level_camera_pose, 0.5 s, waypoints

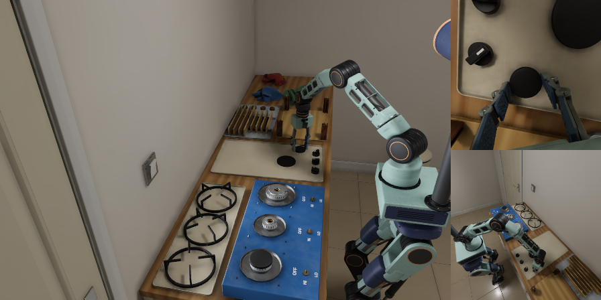R 342 1008 1683, -1 100 0, -97 -1 -26, 58. Base. Camera 1886, -3 51 86, 100 5 0
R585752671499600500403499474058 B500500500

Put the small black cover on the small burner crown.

R584744666499600500403499474049 B500501500
